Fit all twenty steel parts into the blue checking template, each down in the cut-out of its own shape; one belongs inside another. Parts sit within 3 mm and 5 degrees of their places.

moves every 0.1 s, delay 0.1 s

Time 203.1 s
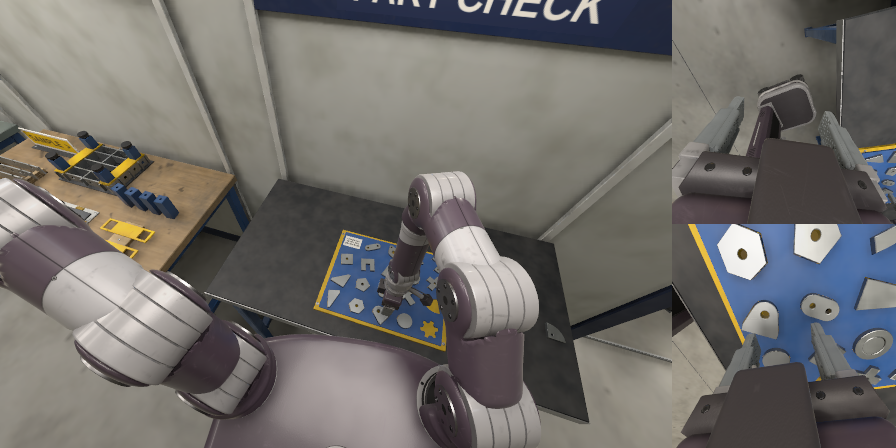C553 R548709327499600500533500594064e545582324 L396676301500600500563500578094e422556288

R572499487500513499500
R572500488500513499500
R572500488500512499500
R572500489500512499500
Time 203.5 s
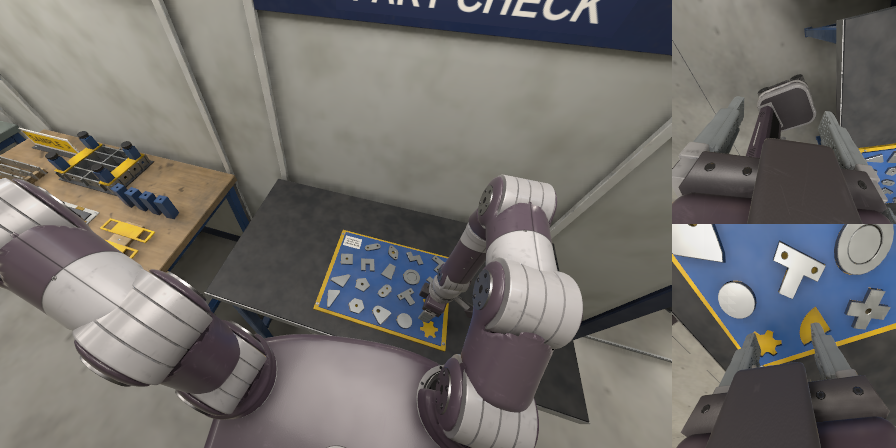C553 R577708323499600500550501587064e574581321 L396676301500600500563500578094e421556288

R572501488500513498500
R572501489500513499500
R573500490500513499500e540507468 Le500500499
R574500491500513500500
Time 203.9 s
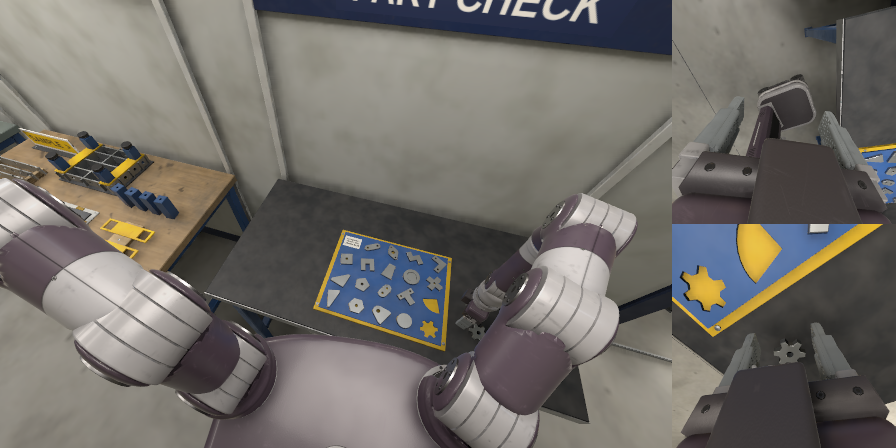C553 R606709318500600500564500577064e597583312 L396676301500600500563500578094e421556288

R573501488500512500500
R572502487500512499500
R573503488500513498500
R572503489500513498500
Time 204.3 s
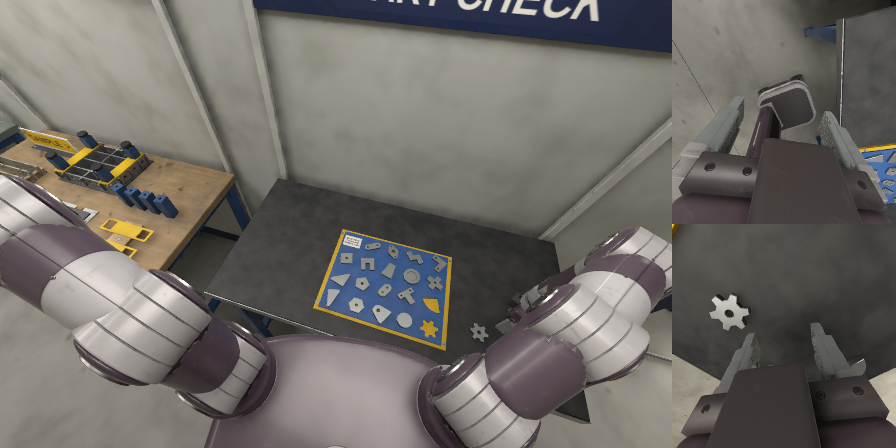C553 R637709314499600500577501563064e612587299 L396675301500600500563500578094e421555288

R571503488500512499500
R567503489500512499500
R559502490500511499500
R541501493500507499500
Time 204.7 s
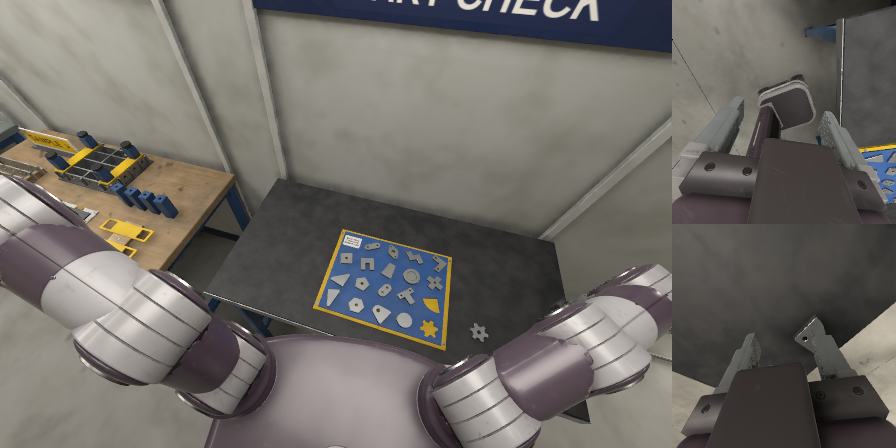C553 R665711310499600500587501549064e623600291 L396675301500600500563500578094e421555288

R522501496500504499500
R509500499
hold
hold
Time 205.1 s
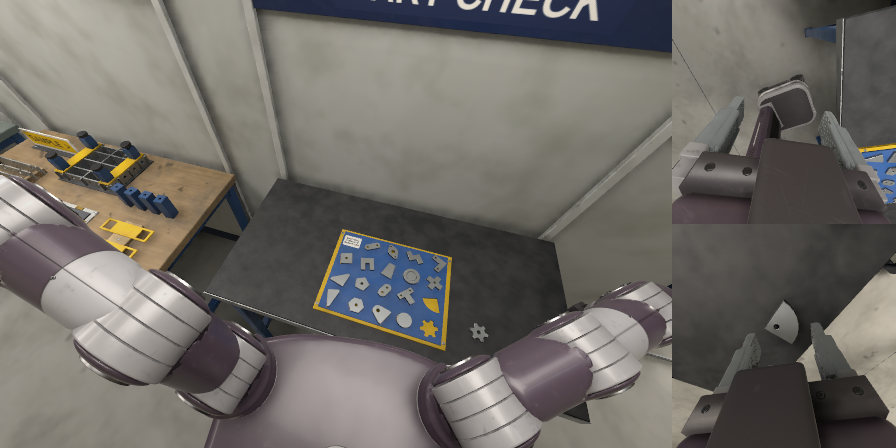C553 R674711309499600500590501544064e626608288 L396675301500600500563500578094e421555288

hold
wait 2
R499499500
R498498500
hold
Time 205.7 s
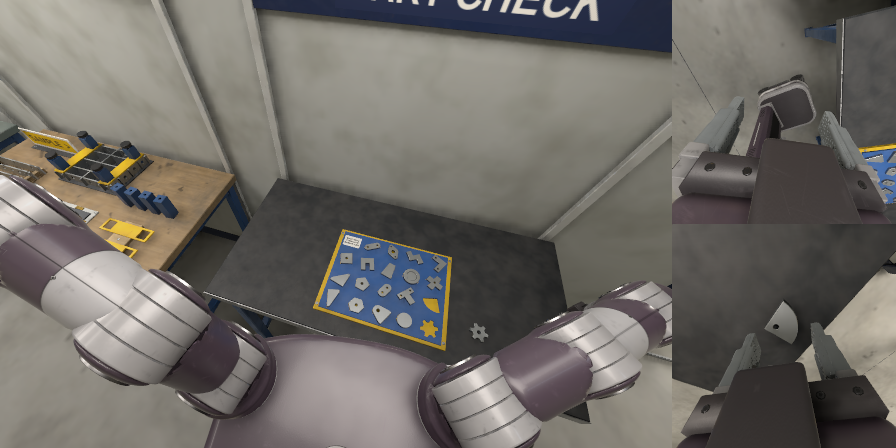C553 R674711309500600500590500544064e626608288 L396675301500600500563500578094e421555288

R499499500
hold
hold
R498505500
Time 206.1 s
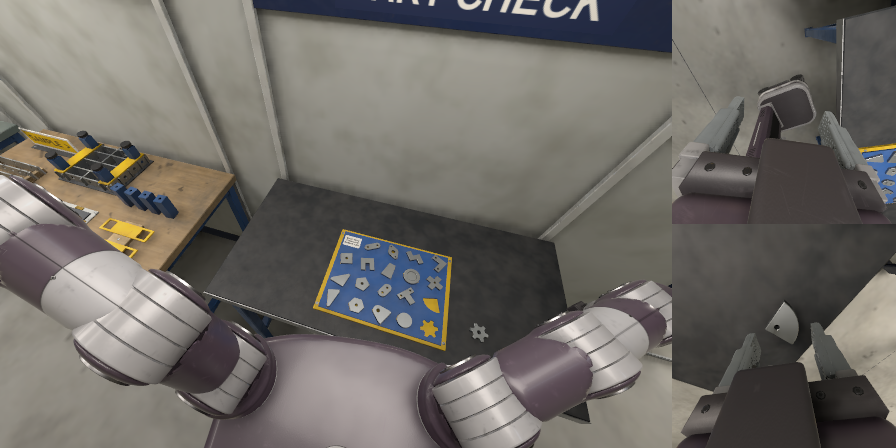C553 R674711309500600500590500544064e626608288 L396675301500600500563500578094e421555288

R496512500
R496516499
R498516499500501499500
R499513499
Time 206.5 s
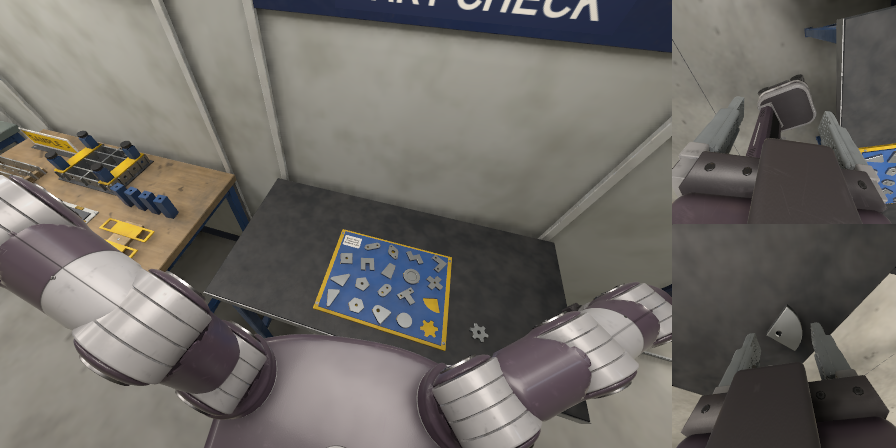C553 R673715309500600500590500544064e626612288 L396675301500600500563500578094e421555288

R500507500
R500502500
hold
hold
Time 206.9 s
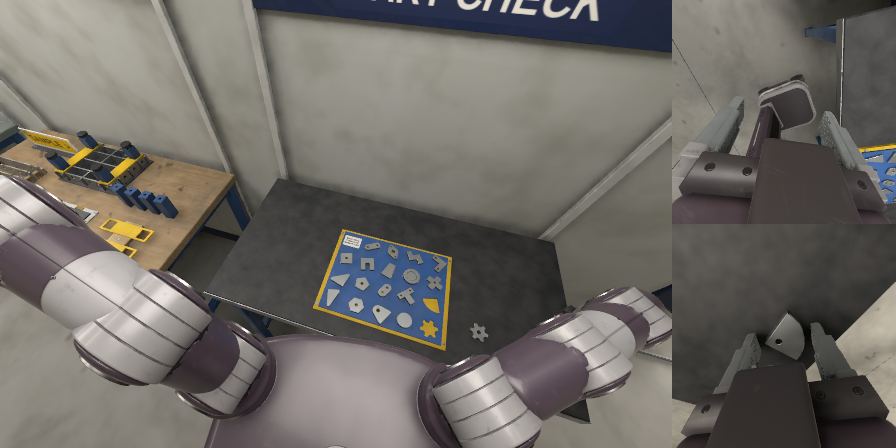C553 R673719309500600500590500543064e626615289 L396675301500600500563500578094e421555288

R499499499500500500474
hold
hold
hold
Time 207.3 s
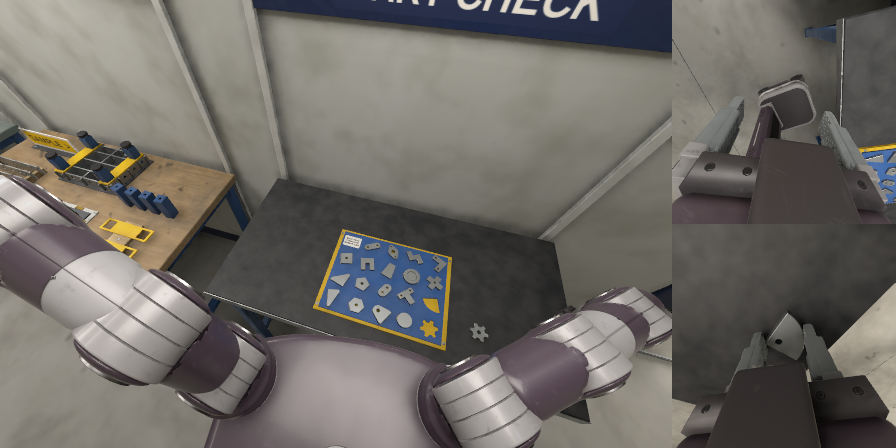C553 R673719309500600500590500543047e626615289 L396675301500600500563500578094e421555288

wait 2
R499494500
R499488500
R498481500500501500500
R494477501500505500500
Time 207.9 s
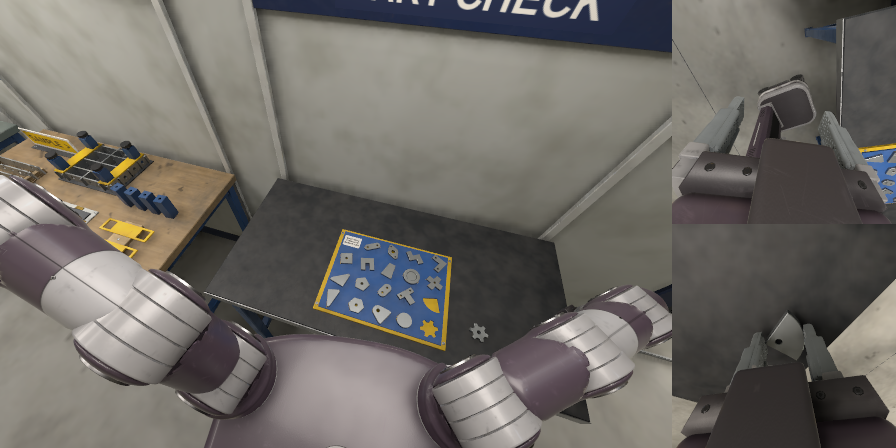C553 R672718309500600500590500543047e626613289 L396675301500600500563500578094e421555288

R482476504500516500500
R468479507500529501500
R456486510500539501500
R449492513500546501500
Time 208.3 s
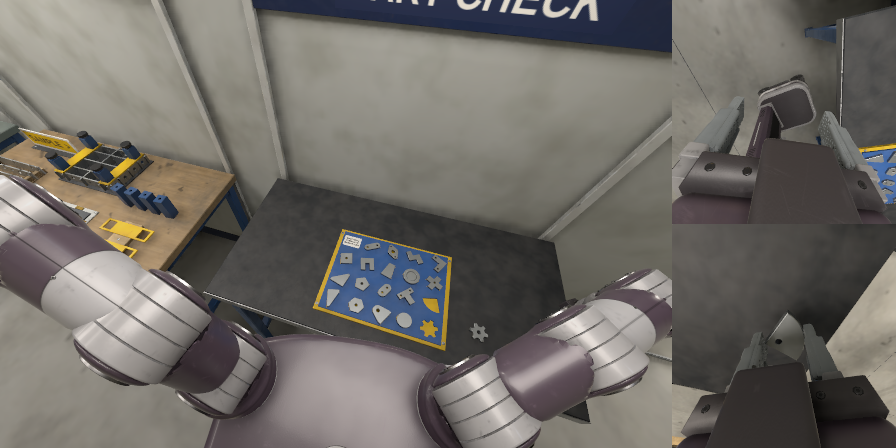C553 R665709311501600500598499522047e623600291 L396675301500600500563500578094e421555288

R446495513501549501500
R445496513501550501500
R445497513500550501500
R446497513500550501500e479484521 Le501500500
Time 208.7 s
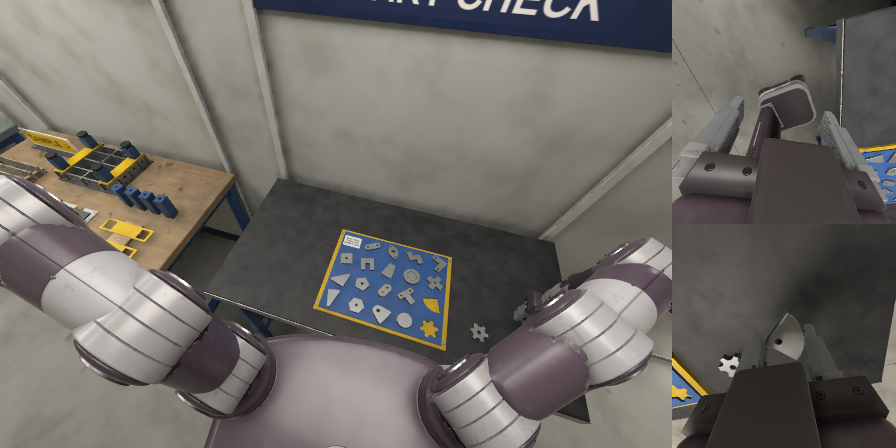C553 R644707316501600500589499454047e615589297 L396675301500600500563500578094e421555288

R446498513501549501500
R446500513501549501500
R446501513501550501500
R446501513501550501500
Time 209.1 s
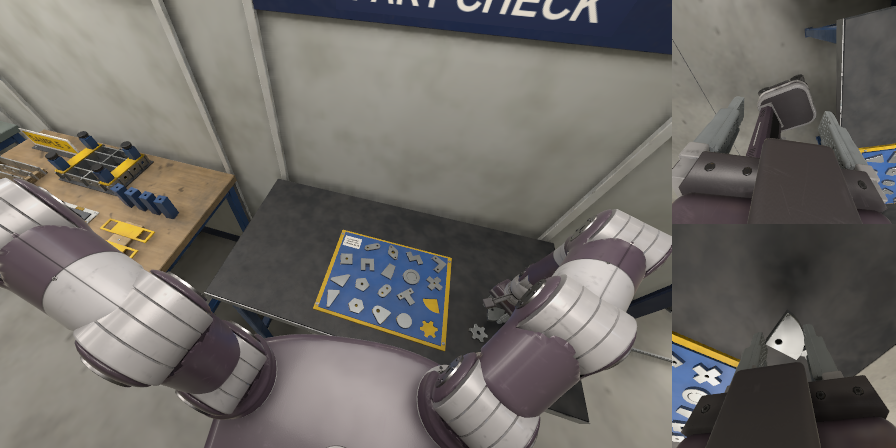C553 R621707321501600499536499407047e604584306 L396676301500600500563500578094e421556288

R445503513501550501500
R446504512501549501500
R450503512501546501500
R455503511500541501500e467501517
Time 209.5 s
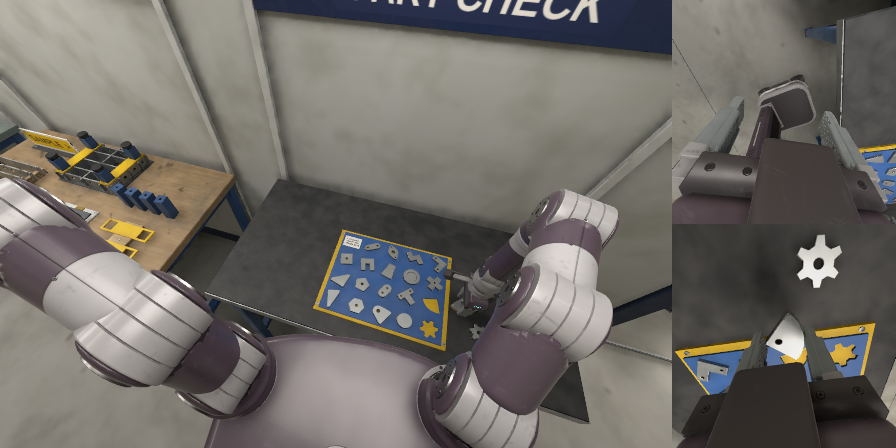C553 R599708327501600500465500406047e591583315 L396676301500600500563500578094e421555288

R468502507500529501500e474503509 Le499500501
R483501504500516500500e485501502
R494499501500507500500
hold
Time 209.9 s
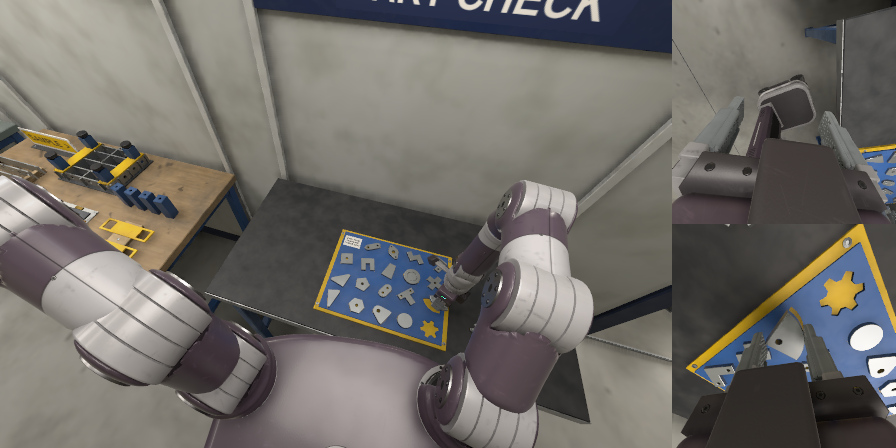C553 R585709330500600500428500430047e581583319 L396675301500600500563500578094e422555288

hold
hold
hold
hold
hold
